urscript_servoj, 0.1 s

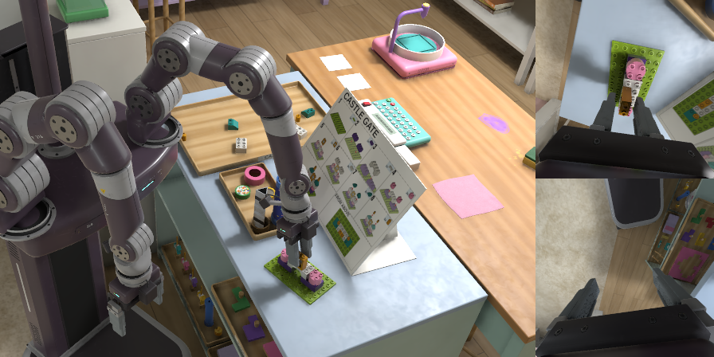R joints -12 17 31 122 0 10 12, 324 -134 148, 0 0 -100, 0 100 0, 94. L joints 14 26 53 81 33 9 -54, 459 268 79, 22 -4 -97, 13 99 -1, 33. Torso joints 738. Base. Camera 985 -687 1325, -41 61 -68, 79 61 7
servoj([-0.2059, 0.3037, 0.5365, 2.1351, -0.0013, 0.1668, 0.2070]) # right
rq_move(0) # right
servoj([0.2442, 0.4584, 0.9181, 1.4154, 0.5782, 0.1650, -0.9381]) # left
rq_move(165) # left
set_torso([0.738])
set_base([0.000, 0.000, 0.0000])

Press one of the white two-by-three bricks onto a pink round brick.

servoj([-0.2060, 0.3036, 0.5372, 2.1356, -0.0014, 0.1655, 0.2071]) # right
servoj([0.2469, 0.4076, 0.8196, 1.5324, 0.4920, 0.1925, -0.8532]) # left
rq_move(130) # left
set_base([0.000, 0.000, 0.0001])
